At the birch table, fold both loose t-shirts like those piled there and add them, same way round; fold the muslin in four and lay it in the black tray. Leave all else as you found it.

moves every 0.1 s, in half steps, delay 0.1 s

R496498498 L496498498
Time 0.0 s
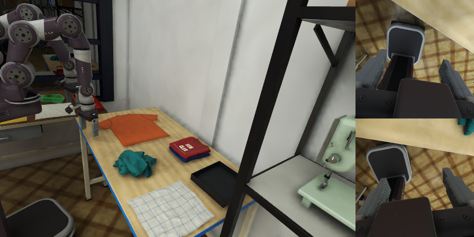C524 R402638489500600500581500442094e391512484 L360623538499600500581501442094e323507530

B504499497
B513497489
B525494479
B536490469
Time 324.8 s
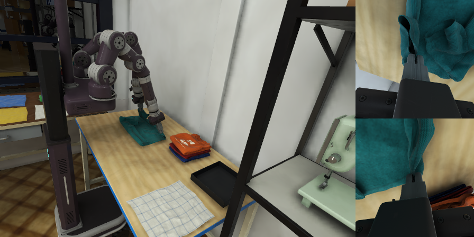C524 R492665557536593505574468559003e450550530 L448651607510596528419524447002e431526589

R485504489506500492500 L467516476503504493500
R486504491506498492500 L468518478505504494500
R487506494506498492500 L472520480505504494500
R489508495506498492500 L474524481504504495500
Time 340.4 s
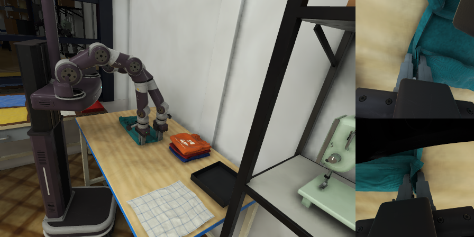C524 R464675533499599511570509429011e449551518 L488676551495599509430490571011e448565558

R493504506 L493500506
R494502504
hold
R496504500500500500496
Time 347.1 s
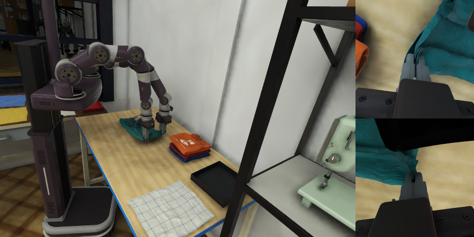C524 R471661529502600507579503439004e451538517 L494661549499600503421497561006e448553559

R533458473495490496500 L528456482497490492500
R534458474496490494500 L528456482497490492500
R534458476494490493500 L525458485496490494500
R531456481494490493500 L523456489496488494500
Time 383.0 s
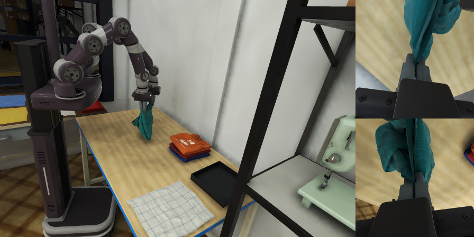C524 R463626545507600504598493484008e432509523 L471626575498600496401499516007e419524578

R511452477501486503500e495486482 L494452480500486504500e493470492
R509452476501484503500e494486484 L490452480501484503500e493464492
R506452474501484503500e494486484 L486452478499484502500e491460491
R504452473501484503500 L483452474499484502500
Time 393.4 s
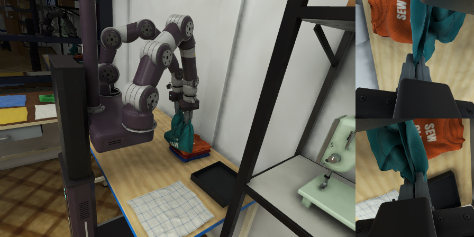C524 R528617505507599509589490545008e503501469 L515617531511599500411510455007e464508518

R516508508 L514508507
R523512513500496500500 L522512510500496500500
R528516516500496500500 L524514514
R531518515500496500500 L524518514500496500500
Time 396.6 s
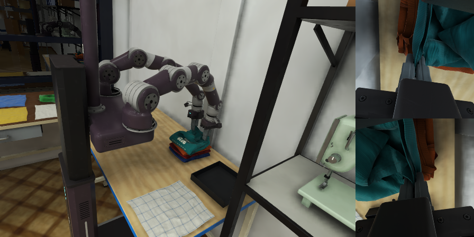C524 R560651523494600503583503555008e529546484 L544650548500600494417497445007e492550532

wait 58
R497504501 L496500503
R497512505 L497502505
R498514508 L497504505
R497512505 L497502505
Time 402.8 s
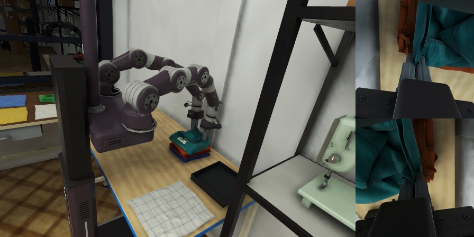C524 R560652524494600503583504555008e529548485 L543651549500600494417497445007e491551533

R497508501 L498500504
R498502499 L497498501
hold
hold
R500498500500500500507 L500498500500500500507
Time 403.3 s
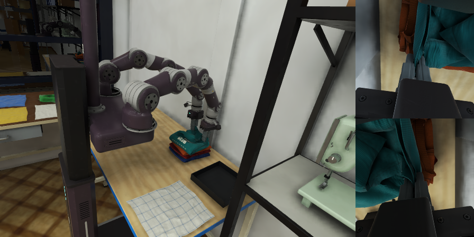C524 R560654525494600503583503555008e529550485 L543651550500600494417497445007e491552533

R502498501500500500521 L502498501500500500521
R504496502 L503496504
R505494503500500500508 L505494504500500500508
R505490503 L505490503
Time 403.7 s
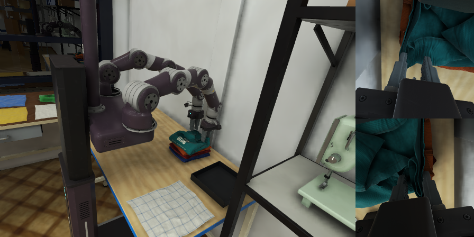C524 R561654526494600503583504555029e529551485 L544651550500600494417497445028e492552533

R505484503 L504484502
R502476501 L501476503
R501468498e500492500 L497468501e503476504
R497458496 L496458500
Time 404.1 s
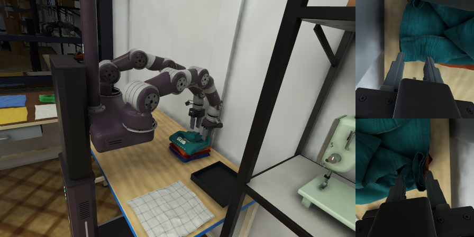C524 R562651526494600503583504555037e529549485 L545648551500600494417497445036e492551534

R496452494 L494454499
R497468496 L496466498
hold
hold
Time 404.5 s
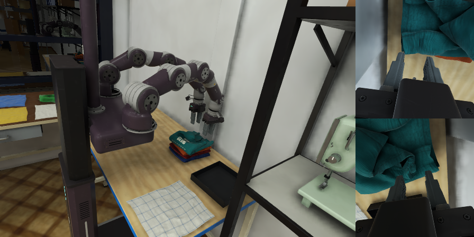C524 R562643526494600503583503555037e528543484 L545640552500600494417497445036e491544534

hold
R495480487e502474496 L490482493e502506501
R491460473 L482466487
R488452470e499470493 L477460483e492450494
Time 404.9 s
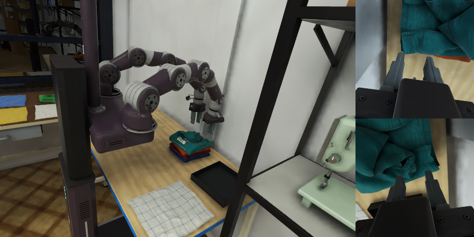C524 R562641525494600502583504555037e528541483 L545639551500600493417496445036e490543533

R488454470e495456482 L477462483e501472498
R492452470e499468493 L481460484e488462492
R494456475 L482464487
R495474482 L486480491
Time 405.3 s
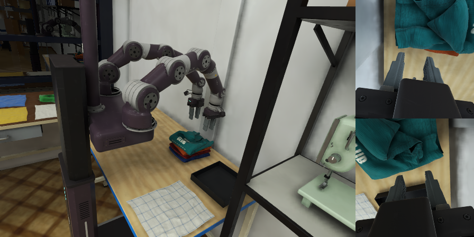C524 R560631519494600503583503555037e526529479 L540630548501600494417497445036e487533531

hold
R498498499
hold
hold
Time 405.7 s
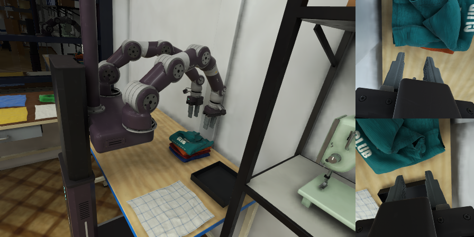C524 R560628517494600503583504555037e525526477 L539628547500600494417497445036e486530530

hold
hold
R496496500
hold
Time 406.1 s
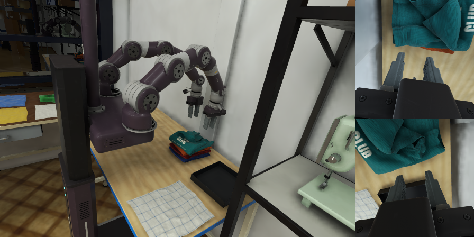C524 R560628517494600503583504555037e525526477 L539628547500600494417497445036e486530530

R498498499
hold
hold
R506494483502500501503 L495498491502496501500
R513492464504500500510 L493498483504490500505
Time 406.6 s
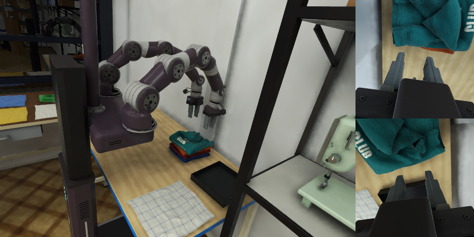C524 R560628517494600503583504555037e525526477 L539628547500600494417497445036e486530530

R518490449507500499500 L492500474506486501500
R521488441507500499505 L492504465506484501500
R518488449506500501500 L491506458506482501500
R513490458505500503503 L495508455504482500505
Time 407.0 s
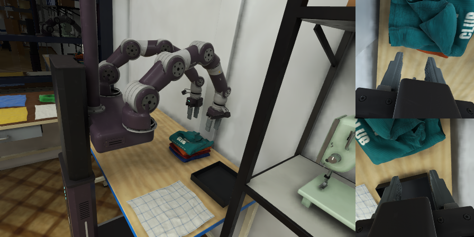C524 R564626507494600507583501555052e528522470 L538629542500600498422498437041e485528526

R510492465507500503500 L496514452503482499500
R508494469506500505504 L499516446500482500503
R507494472506500505500 L502520439498482499500
R501494479507500503500 L504524436498482499500
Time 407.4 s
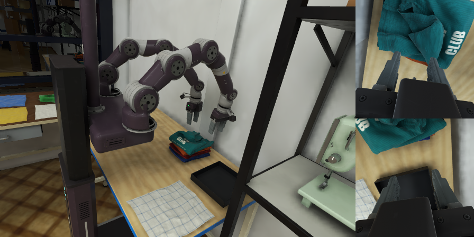C524 R567624499491599512583500555059e530519464 L537632531500600501432500426049e486527520

R498496486505500503500 L505522443500484500500
R497496492505500504500 L503518457500488500500
L500508478
R497498501 L499500493
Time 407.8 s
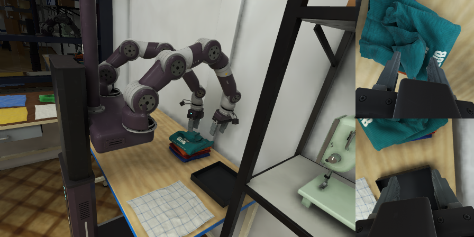C524 R567624495488598517583500555059e532519460 L538637519499600501442500419049e489531513

L497498501498500499500
L497498501
hold
L498500499
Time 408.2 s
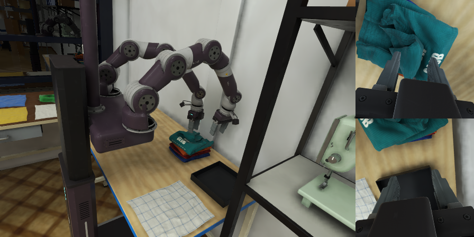C524 R567624495488598517583501555059e532519460 L538637518500600500442500418049e489531513

L497510501
L496522503
L495532502
L495536502
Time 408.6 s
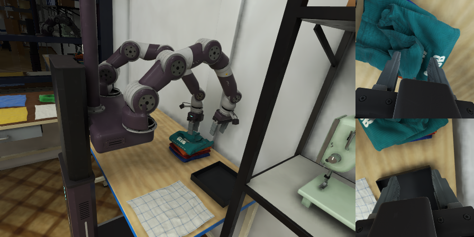C524 R567624495488598517583501555059e532519460 L538641518500600500442500418049e490533513

L495538502
L496536500
L493534501
L495528502
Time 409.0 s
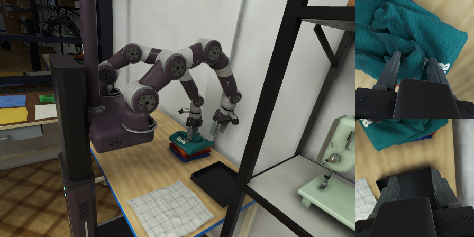C524 R567624495488598517583501555059e532519460 L538649518499600500442500418049e492539513

L497514501
hold
hold
hold
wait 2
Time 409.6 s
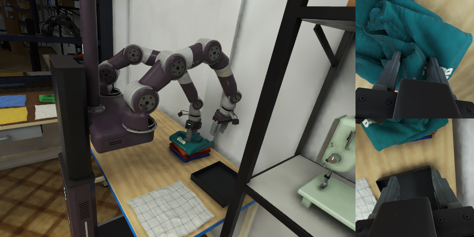C524 R567624495488598517583501555059e532519460 L537652519500600500442500418049e492542514

L496496503
hold
L497498501
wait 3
L498498499500500500495
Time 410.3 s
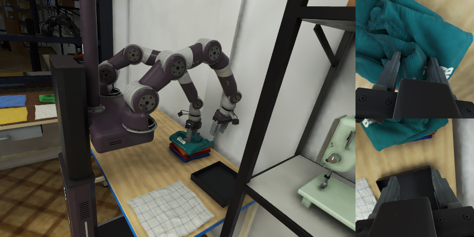C524 R567624495488598517583501555059e532519460 L537652519500600500442500418049e492542514

hold
hold
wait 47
L497498501500500500492
hold
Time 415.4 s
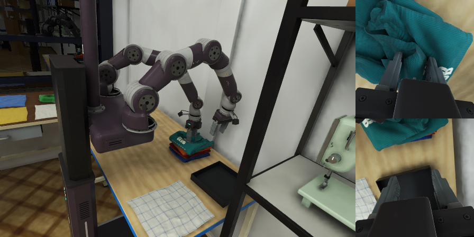C524 R567624495488598517583501555059e532519460 L538652519500600500442500418044e492542514

hold
hold
L496498498500500500494
hold
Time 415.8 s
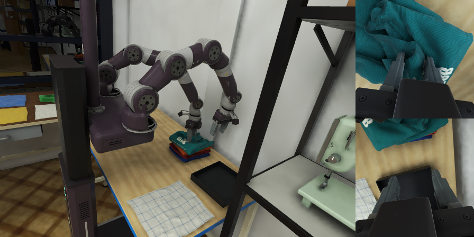C524 R567624495488598517583501555059e532519460 L538652519500600500442500418036e492542514

hold
L497498501
L497498501501500498494
hold
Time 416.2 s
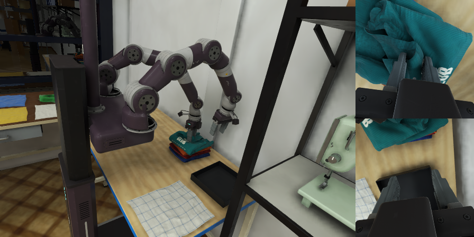C524 R567624495488598517583501555059e532519460 L537652519499600500442500418030e492542514

hold
hold
L497498501500500500493
hold
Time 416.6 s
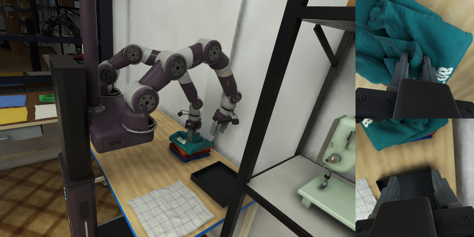C524 R567624495488598517583501555059e532519460 L537652519500600500442500418024e492541514

hold
hold
L498500499500500500494
hold
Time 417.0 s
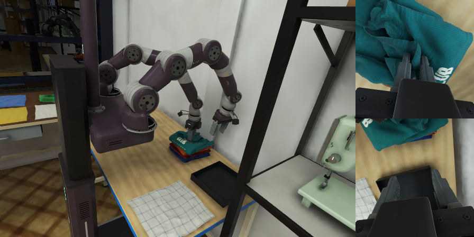C524 R567624495488598517583501555059e532519460 L537652519500600500442500418017e492541514

hold
hold
L497498501500500500497
L497498501500500500497
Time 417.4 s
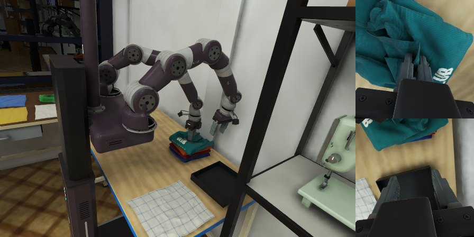C524 R567624495488598517583501555059e532519460 L537652519500600500442500418011e492542514

hold
L498498499500500500495
hold
hold
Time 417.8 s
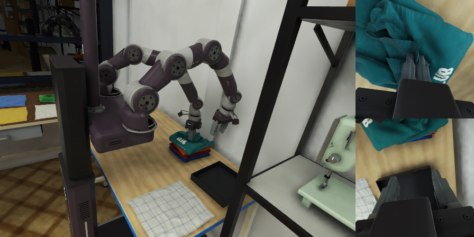C524 R567624495488598517583501555059e532519460 L537652519500600500442500418004e492542514

hold
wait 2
L496492503498496499500
L497486505498492499500
L499478511496488498500
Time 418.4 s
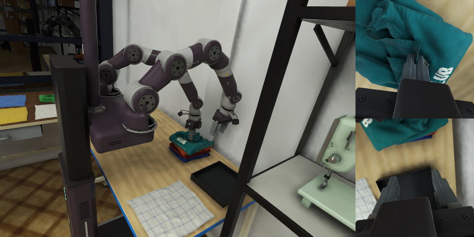C524 R567624495488598517583501555059e532519460 L537651519500600500444500417004e492541514

L500472513495482496500
L500470518495478496500
L499474520495476497500
L501476521494476499500
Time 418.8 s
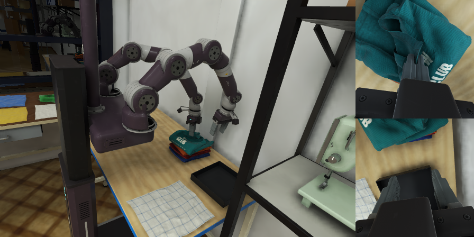C524 R567624495488598517583501555059e532519460 L538646523503600497456498410004e490537517

L501480521494474499500
L502482523495474497500
L501486525493476497500
L500488524492476498500
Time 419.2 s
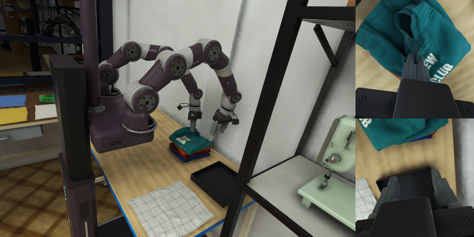C524 R567624495488598517583501555059e532519460 L539642527505600493474494404004e489534520

L500490524494476499500
L501494525494476499500
L503496526492476498500
L503498526490478498500
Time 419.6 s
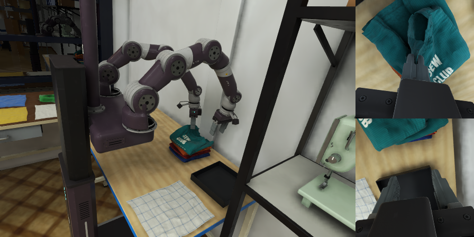C524 R567624495488598517583501555059e532519460 L540641533507599488492489401004e488534525

L501500525490478498500
L501502525492476498500
L501502525492476498500
L501504525492478498500
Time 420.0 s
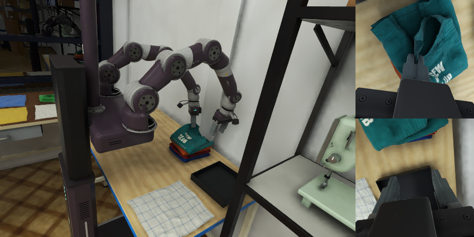C524 R567624495488598517583501555059e532519460 L541641539511598483510482402004e487536530

L502506523492480498500
L503504517494484499500
L500502509496490498500
L498500504
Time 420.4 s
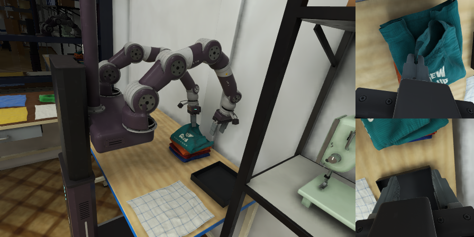C524 R567624495488598517583501555059e532519460 L542643543514597479523476406004e487539534

hold
hold
hold
L496500505496496500500
L494504508491490500500
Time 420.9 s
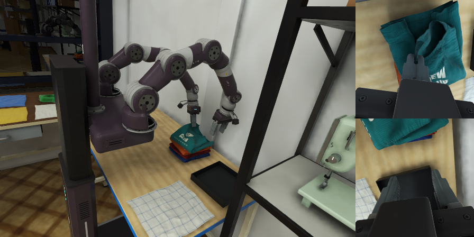C524 R567624495488598517583501555059e532519460 L542643543515597479523476406004e487539535

L495510511490486498500
L494514513488484497500
L491516514486482498500
L493516514486484498500
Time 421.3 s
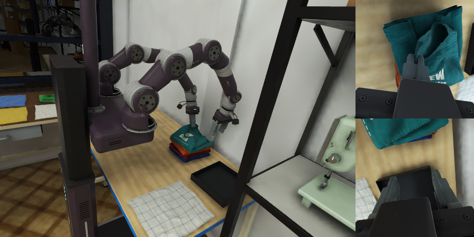C524 R567624495488598517583501555059e532519460 L541645546518595473532469411004e486542539

L494520513485484495500
L493522510485486495500
L493520510486488496500
L495514506488490497500
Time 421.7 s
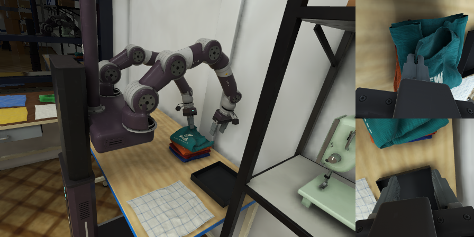C524 R567624495488598517583501555059e532519460 L540650549524591465541458419004e484548544

L496508503
hold
hold
hold
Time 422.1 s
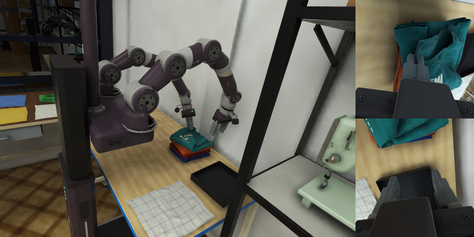C524 R567624495488598517583501555059e532519460 L540652550527588461544453423004e483551546

hold
L499498493
L502498487
L502496486
L502496486
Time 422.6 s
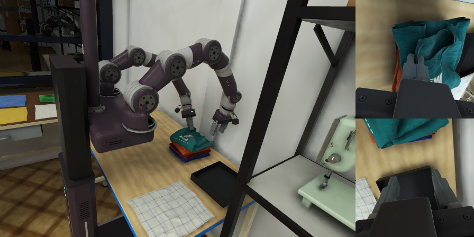C524 R567624495488598517583501555059e532519460 L540652548527588462544453423004e484551545

L502498486
L502498487
hold
L499498497
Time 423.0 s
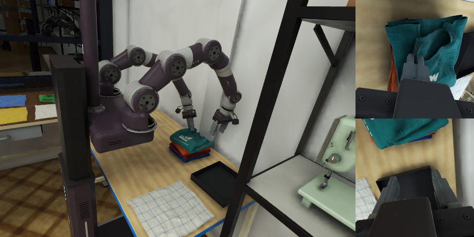C524 R567624495488598517583501555059e532519460 L541652546527588462544453423004e484550544

hold
hold
L496500500500500500510
L494500504500500500522
L491502509
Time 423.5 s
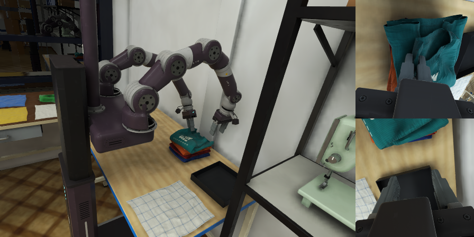C524 R567624495488598517583501555059e532519460 L541652546526588462544453423023e485550544

L492500512500500500512
L490498511
L490496511
L490488511
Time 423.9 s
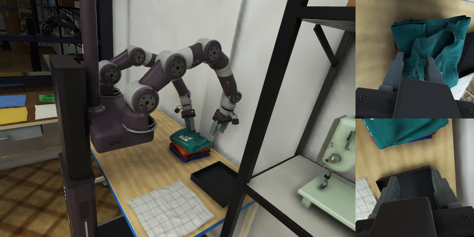C524 R567624495488598517583501555059e532519460 L539652548526588461544453423038e484550545

L490478513
L486466515
L483458516500500500503
L483450521
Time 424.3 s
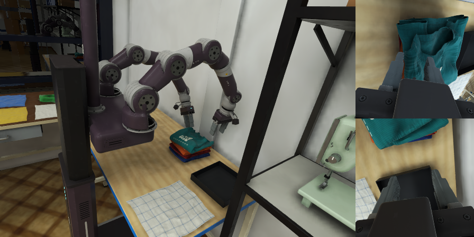C524 R567624495488598517583501555059e532519460 L537647552527588462544453423038e482547547

L483448521
L490466513
hold
L498498499
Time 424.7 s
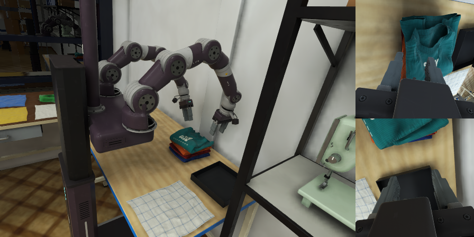C524 R567624495488598517583501555059e532519460 L535639555527588461544453423041e479539548

hold
hold
hold
R498498499500502500500
R498498499500504500500
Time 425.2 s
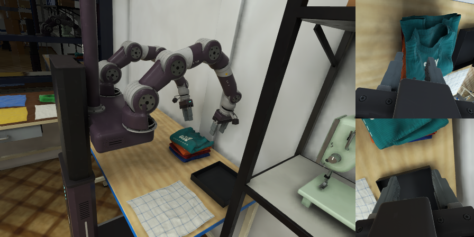C524 R567624495488598517583501555059e532519460 L535639555527588461544453423041e479539548

R498500499498508499500 L498496499502504501500
R499500497497512501500 L496494498503506499500
R497498496497516501500 L495494496504508500500
R496498498497520501500 L495492496504508500500
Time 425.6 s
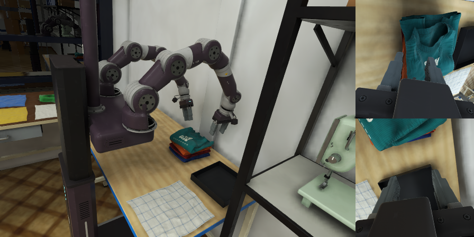C524 R567624495489598517587502549059e532519460 L534638555525589462542454421041e479539548

R496500498496526503500 L498490495505510498500
R497502496496530503497 L498490495507514499497
R497502496496532503500 L496488494509514500500
R497500496496532503500 L496488494509514500500
